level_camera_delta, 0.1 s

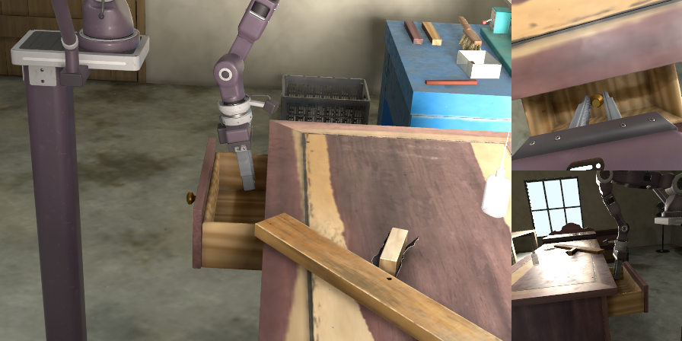R 19 817 1647, 20 98 0, -3 1 -100, 28. Camera 1517, 2 43 90, 100 -4 0

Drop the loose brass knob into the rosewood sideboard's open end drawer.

R501546499500500500472
